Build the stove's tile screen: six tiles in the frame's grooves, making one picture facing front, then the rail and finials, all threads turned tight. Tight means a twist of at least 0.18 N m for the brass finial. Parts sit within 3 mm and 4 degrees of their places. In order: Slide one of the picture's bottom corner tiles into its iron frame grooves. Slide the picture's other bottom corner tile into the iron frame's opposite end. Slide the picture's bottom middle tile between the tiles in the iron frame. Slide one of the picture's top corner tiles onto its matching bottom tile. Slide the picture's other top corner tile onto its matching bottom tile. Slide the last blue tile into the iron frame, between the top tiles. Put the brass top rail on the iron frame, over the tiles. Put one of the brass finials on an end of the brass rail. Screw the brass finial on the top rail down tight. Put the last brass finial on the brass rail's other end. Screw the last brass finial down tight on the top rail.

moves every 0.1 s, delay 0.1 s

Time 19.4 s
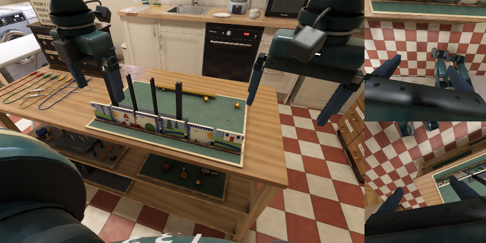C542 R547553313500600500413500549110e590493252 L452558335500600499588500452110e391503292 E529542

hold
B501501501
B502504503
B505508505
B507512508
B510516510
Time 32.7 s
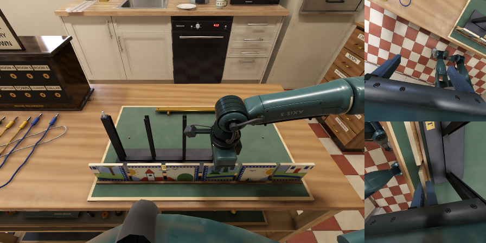C545 R525618318500600500501500600008e597544310 L395557281500600499598500520110e376502208 E489545

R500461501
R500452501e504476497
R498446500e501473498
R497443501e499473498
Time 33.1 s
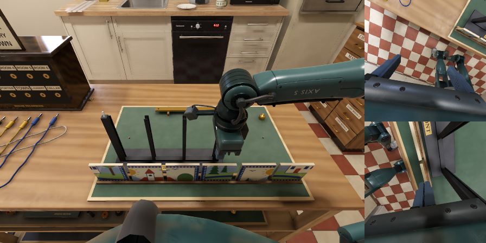C545 R525601318499600501501499600000e599537308 L395557281500600499598500520110e376502209 E489545

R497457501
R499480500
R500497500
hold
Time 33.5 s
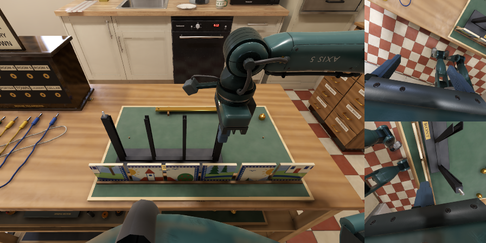C545 R524586318499600501501499600000e599529308 L395557281500600499598500519110e376502209 E489545

R500500500
hold
R500500500500500500536
R501508500
R501517500
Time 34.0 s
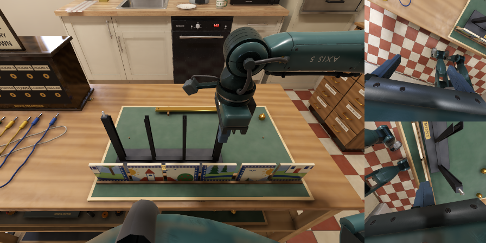C545 R524586318499600501501499600004e598529308 L395557281500600499598500520110e376502209 E489545

R501527499
R502533499
R502536500
R502534500
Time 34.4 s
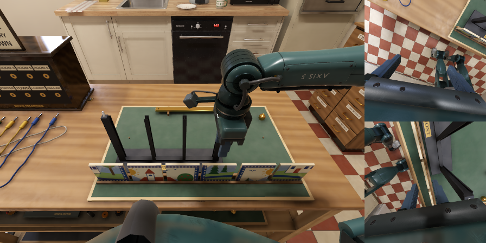C545 R525596318499600500501500600036e599534308 L395557281500600499598500520110e376502209 E489545

R501527500
R501520499
R501511500
R500504500
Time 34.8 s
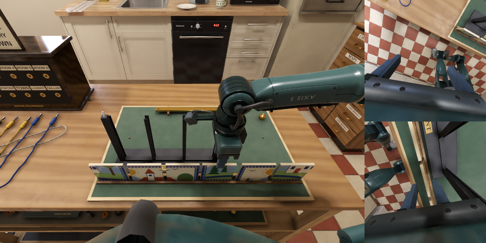C545 R526608318500600500501500600036e598540309 L395557281500600499598500520110e376502209 E489545

hold
R500499500499500499500
hold
R500500500500500500500
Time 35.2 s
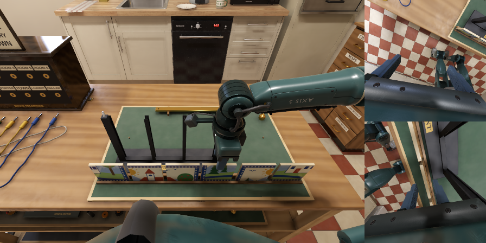C545 R526609318500600500501500600036e598540309 L395557281500600499598500520110e376502209 E489545

hold
R500501500
R499510500e497501502
R497521500
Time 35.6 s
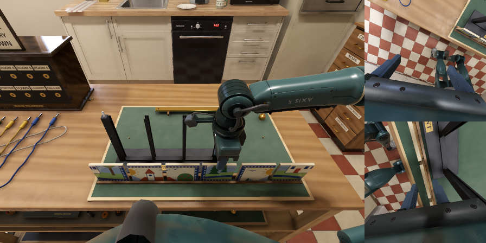C545 R526609318500600500501500600036e598540309 L395557281500600499598500520110e376502209 E489545

R497523501501500501500
R498519501
R499511500
hold
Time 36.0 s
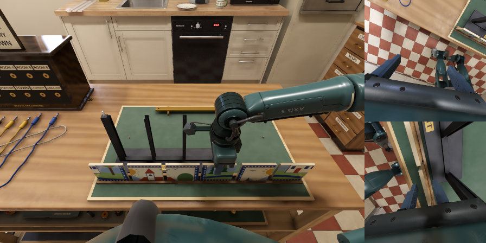C545 R525618319499600501501499600036e597543310 L395556281500600499598500519110e376502209 E489545

hold
hold
R500499500500500500464
hold
R500500500
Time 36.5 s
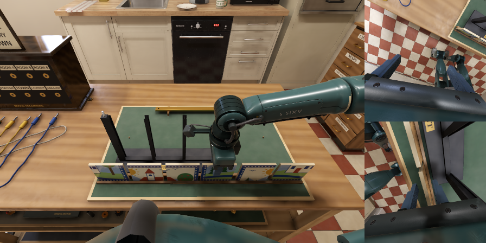C545 R524619318499600501501499600030e596544310 L395556281500600499598500520110e376502209 E489545

hold
hold
hold
hold
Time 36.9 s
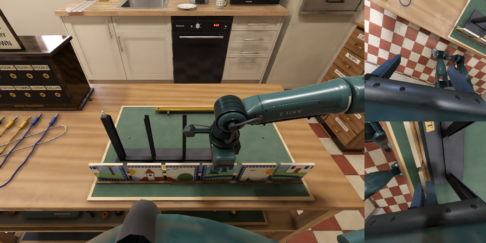C545 R524619318499600501501499600008e596544310 L395556281500600499598500520110e376502209 E489545

hold
R500495500
R500484500
R500469501
R500457500
R499448501
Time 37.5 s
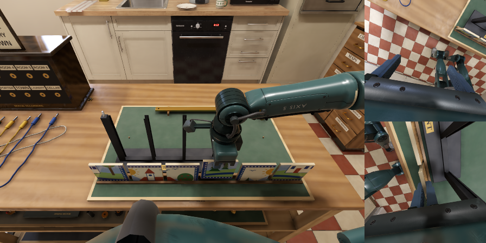C545 R524612318499600501501499600007e597541309 L395556281500600499598500520110e376502208 E489545

R498444501e499472498
R496441501500500499500
R495440501
R492440502
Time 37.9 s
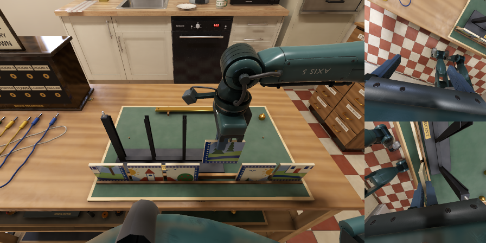C545 R524589319499600501501499600007e598530308 L395557281500600499598500520110e376502209 E489545

R486442505
R477448507e474472507
R466455510e464474511
R456465512e455477513
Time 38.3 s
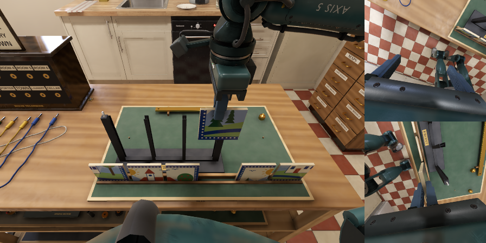C545 R518564321499600500501500600007e591519310 L395557281500600499598500520110e376502209 E489545

R450478514e449483513
R446488515500500500500e446489511
R445495516e444494509
R445499516e444498506
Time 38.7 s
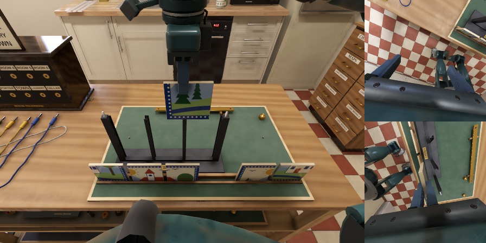C545 R497553326500600500501500600007e570511315 L395557281500600499598500520110e376502209 E489545

R445501516e443500502
R445502516e442501497
R446503515
R454507513
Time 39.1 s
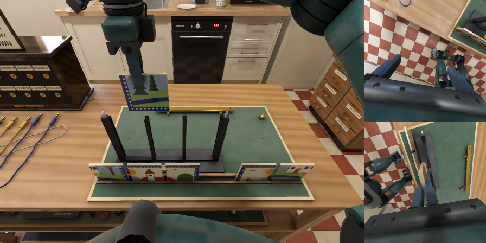C545 R477553332500600500501500600007e545511316 L395557281500600499598500520110e376502209 E489545

R471514509
R486516506
hold
R500503501500500500500
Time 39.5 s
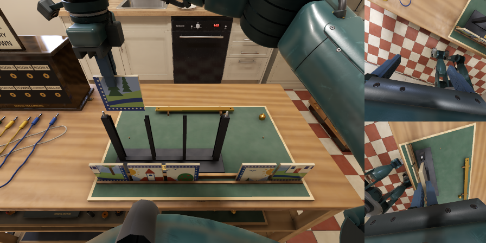C545 R460557337500600500501500600007e530514314 L395557281500600499598500519110e376502209 E489545

hold
hold
R500500500
R499502499
R499505499500500501500
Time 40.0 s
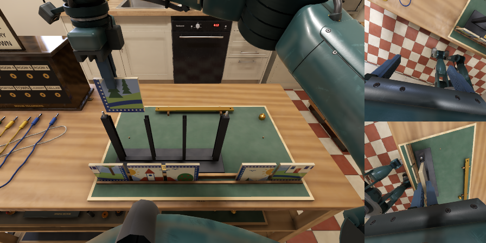C545 R460558337500600500501500600007e530514314 L395557281500600499598500520110e376502209 E489545

R500506499
R501505500
R500505500
R499505500
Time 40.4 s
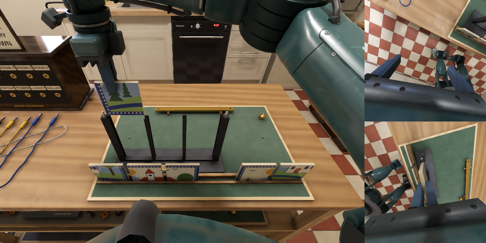C545 R460560337499600500501500600007e531516315 L395557281500600499598500520110e376502208 E489545

R500506500
R500506499
R500505500
R500505500
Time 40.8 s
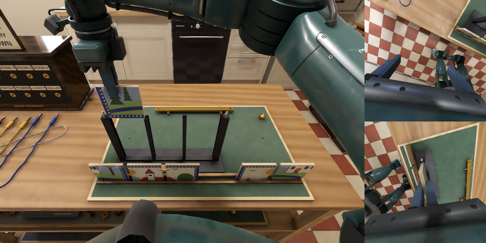C545 R459563337499600500501500600007e531517315 L395557281500600499598500520110e376502209 E489545

R500505500
R500503500
hold
hold
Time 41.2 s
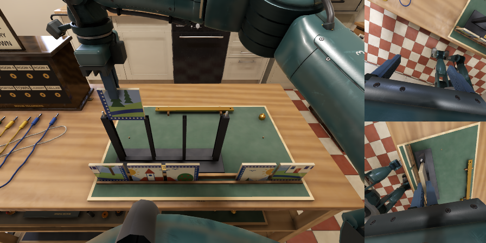C545 R459565337499600500501500600007e531518315 L395557281500600499598500520110e376502208 E489545

R500509500
R500521500
R500533500
R500540500
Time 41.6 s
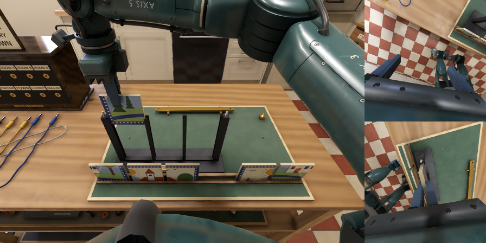C545 R459570337499600500501500600007e531520316 L395557281500600499598500520110e376502209 E489545

R501544500
R500546500
R500547499
R500545499
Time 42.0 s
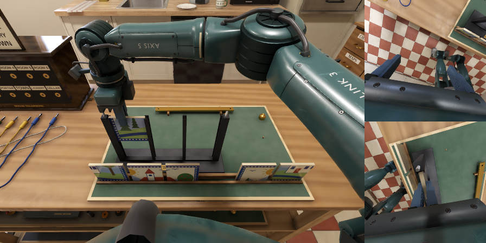C545 R459591337499600500501500600007e532529318 L395557281500600499598500520110e376502209 E489545

R500542500
R500537500
R500527500
R500518500
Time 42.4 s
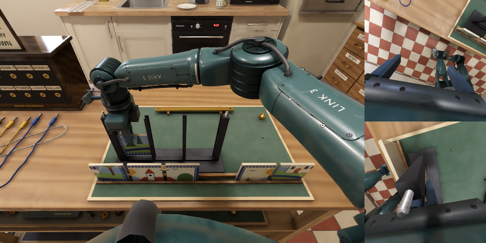C545 R460607337499600500501500600008e531539319 L395557281500600499598500520110e376502209 E489545

R500512500
R500509499
R500504499
R500501500
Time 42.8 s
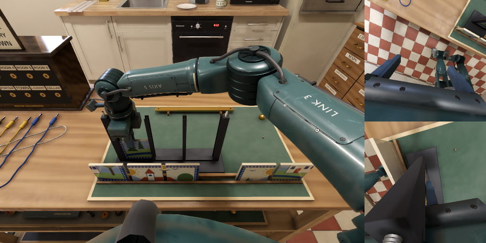C545 R460613337499600500501500600008e530542319 L395557281500600499598500520110e376502209 E489545

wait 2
R500500500500500500528
R500499500
R500498500
R500496500
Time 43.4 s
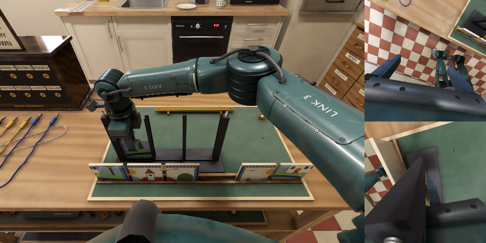C545 R460613337499600500501500600020e530542319 L395557281500600499598500520110e376502209 E489545

R500489500
R500481500
R500470498
R500463493
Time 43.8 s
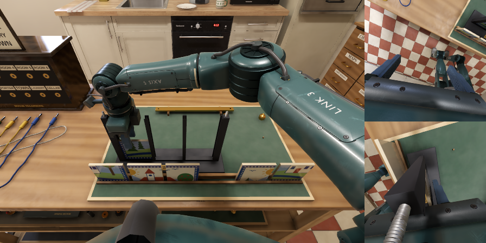C545 R459609337499600500501500600035e531540319 L395557281500600499598500520110e376502209 E489545

R500467478
R499480463
R490497457
R480511461500500499500
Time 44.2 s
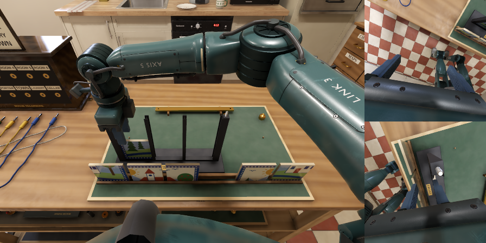C545 R459596328499600500501500600035e533532319 L395557281500600499598500520110e376502209 E489545

R468522478
R462527495
R469526503
R480520503
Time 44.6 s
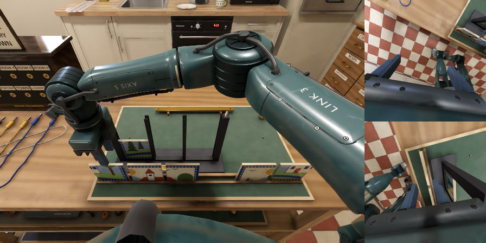C545 R447603318500600500501500600035e520537315 L395557281500600499598500520110e376502209 E489545

R490512502
hold
hold
hold
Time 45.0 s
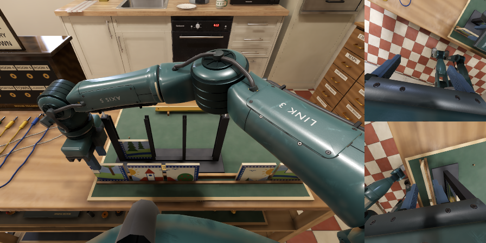C545 R442609319500600500501500600035e514541311 L395557281500600499598500520110e376502209 E489545

R500511501
R499522502
R499525501
R499519501500500501500
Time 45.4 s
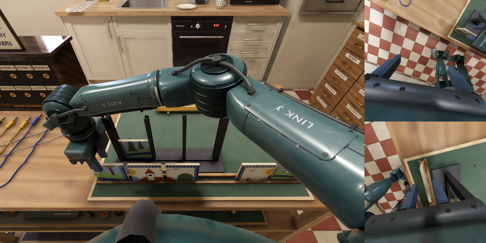C545 R441614319500600500501500600035e514543311 L395557281500600499598500520110e376502209 E489545

R500510501
hold
hold
R500500500
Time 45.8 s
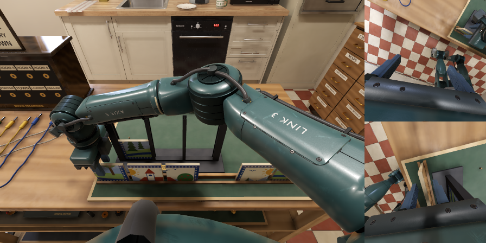C545 R441619319499600500501500600035e514546311 L395557281500600499598500520110e376502209 E489545

R500500500500500500465
hold
hold
hold
hold
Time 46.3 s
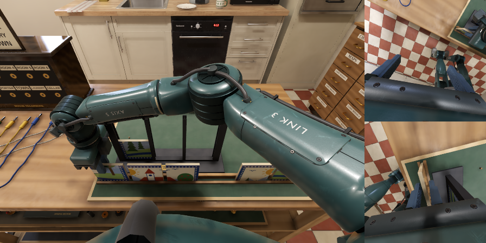C545 R441619319499600500501500600015e514546311 L395557281500600499598500520110e376502209 E489545

hold
R500498500
R500489500
R500476500
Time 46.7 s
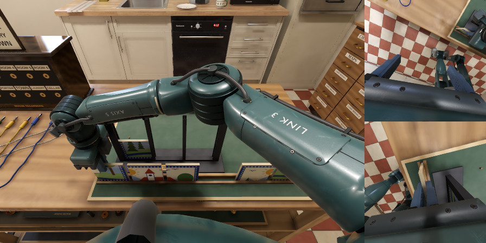C545 R441619319499600500501500600008e514546311 L395557281500600499598500520110e376502209 E489545

R501463500
R501454500
R502447501
R503444501
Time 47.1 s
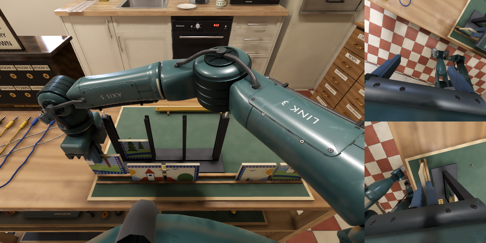C545 R442607319499600500501500600007e515538312 L395557281500600499598500520110e376502209 E489545

R504442502
R506442501500500499500
R511443503e509467497
R517446505
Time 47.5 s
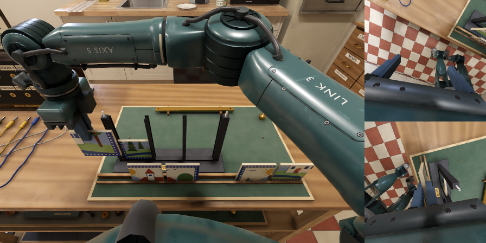C545 R443580320499600500501500600007e518526312 L395557281500600499598500520110e376502209 E489545

R526451507
R535458509
R544470512
R550480513
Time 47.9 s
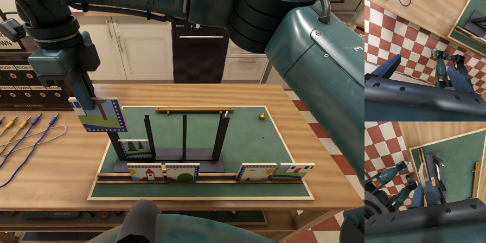C545 R454559322499600501501499600007e528514313 L395556281500600499598500520110e376502209 E489545

R554490514
R554495514
R554499513
R554500513
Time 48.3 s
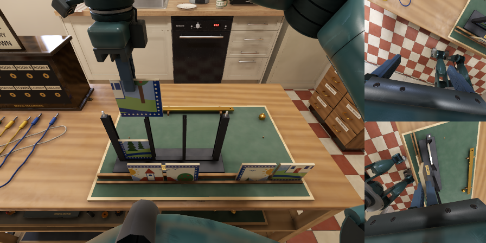C545 R476553328499600501501499600007e549512317 L395556281501600499598500520110e376502208 E489545

R554500514
R553501514499500499500
R550504513
R543508511e537507492
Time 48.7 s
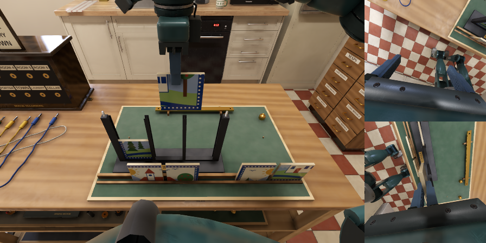C545 R499553333499600500501500600007e570515316 L395556281500600499598500520110e376502208 E489545

R528513507
R512516503
R502512501
hold
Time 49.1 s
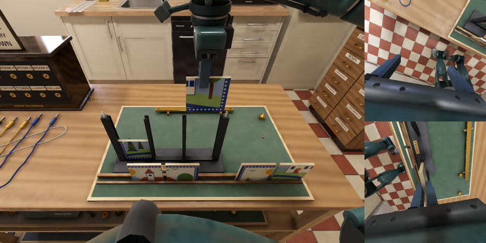C545 R512559337500600500501500600007e582518314 L395557281500600499598500520110e376502209 E489545

hold
hold
R500500500
R499503499
R499505499501500501500
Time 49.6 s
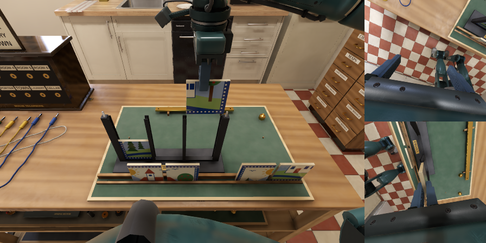C545 R512560337500600500501500600007e582519314 L395557281500600499598500520110e376502209 E489545

R499505500
R500505500
R500505500
R500505500
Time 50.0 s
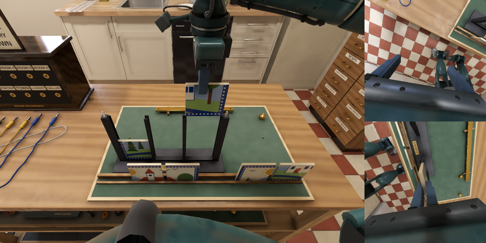C545 R512562336499600501501499600007e582520315 L395557281500600499598500520110e376502209 E489545

R500505500
R500506500
R500505500
hold
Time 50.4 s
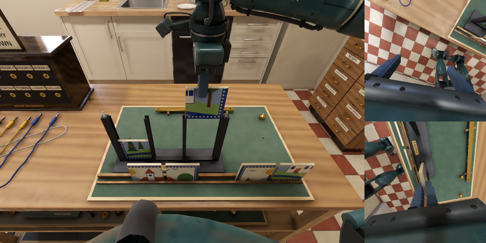C545 R512565337499600501501499600007e583521315 L395557281500600499598500520110e376502209 E489545

hold
R500501500
R500509500
R500520500
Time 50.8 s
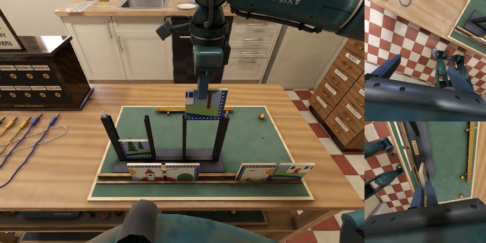C545 R512566337499600501501499600007e583522315 L395557281500600499598500520110e376502209 E489545

R500532500
R500541500
R499545499
R499546500e501517502
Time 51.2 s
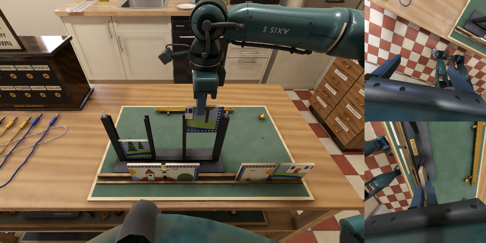C545 R512581337499600501501499600008e583528316 L395557281500600499598500520110e376502209 E489545

R499547500
R499546500
R499542499
R499537499
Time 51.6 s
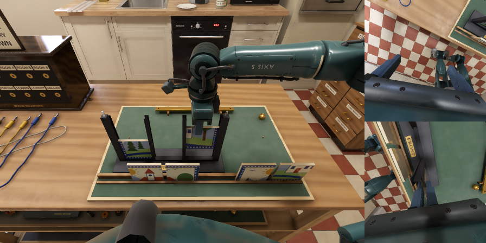C545 R512601337499600501501499600007e583536317 L395556281500600499598500519110e376502209 E489545

R499527500
R499518500
R499512500
R499508500
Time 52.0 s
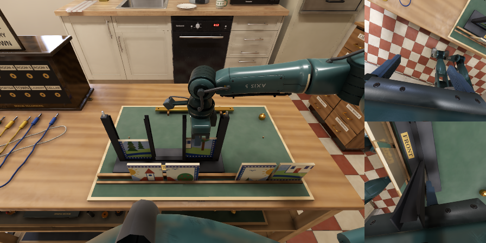C545 R512612336499600501501499600007e582542317 L395556281500600499598500520110e376502209 E489545

R499504500
hold
hold
R499501500500500500528
R499500500
